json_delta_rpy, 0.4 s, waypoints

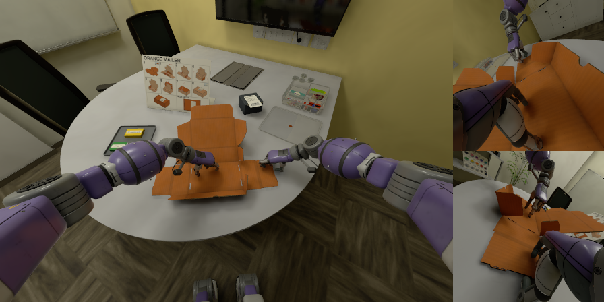R 483 -248 750, 5 13 -99, 30 94 13, 27, tips 16 18 106, 16 76 107, 6 43 74, -10 40 66. L 490 41 767, 1 0 -100, -20 98 0, 47, tips 15 -5 124, 14 -90 125, 6 -44 73, -10 -40 65. Base. Head -6 52. Camera 135 -8 1362, 61 -6 -79, -11 -99 0

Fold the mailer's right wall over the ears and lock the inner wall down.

{"right": {"position": {"x": 1.5, "y": 15.0, "z": 0.0}, "rotation": {"roll": 0.2, "pitch": 0.1, "yaw": 0.1}, "grip": 0.29, "thumb": {"thumb_x": 0.1, "thumb_y": -0.5, "thumb_z": -0.6}, "index": {"index_x": -0.1, "index_y": -0.1, "index_z": 0.0}, "middle": {"middle_x": 0.0, "middle_y": 0.0, "middle_z": -0.7}, "ring": {"ring_x": 0.0, "ring_y": 0.0, "ring_z": 0.1}}, "left": {"position": {"x": -2.6, "y": 3.0, "z": -12.2}, "rotation": {"roll": 1.3, "pitch": 0.7, "yaw": -0.2}, "grip": 0.51, "thumb": {"thumb_x": 0.1, "thumb_y": 1.9, "thumb_z": 0.0}, "index": {"index_x": 1.0, "index_y": -0.5, "index_z": 0.7}, "middle": {"middle_x": 0.0, "middle_y": 0.0, "middle_z": -0.6}, "ring": {"ring_x": 0.0, "ring_y": 0.1, "ring_z": -0.6}}, "head": {"pan": 0.0, "tilt": -0.1}}
